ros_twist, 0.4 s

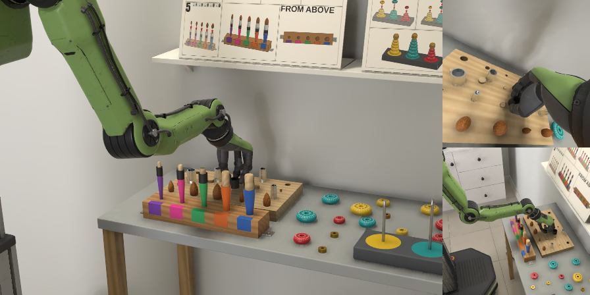R 571 -265 61, 0 0 -100, 96 -28 0, 16, tips 15 31 124, 24 62 125, 6 64 125, -10 41 62. Base. Camera -969 -985 707, 85 42 -31, 43 -90 -3

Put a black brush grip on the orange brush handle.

twist: {linear: {x: -0.108, y: -0.033, z: 0.152}, angular: {x: 0.00, y: -0.01, z: -0.25}}
gripper: {position: 0.002}
thumb: {thumb_x: 0.000, thumb_y: 0.006, thumb_z: -0.001}
index: {index_x: 0.000, index_y: 0.000, index_z: 0.000}
middle: {middle_x: 0.001, middle_y: -0.003, middle_z: -0.001}
ring: {ring_x: 0.000, ring_y: 0.003, ring_z: -0.008}
cmd_vel: {linear: {x: 0.000, y: 0.000}, angular: {z: 0.000}}
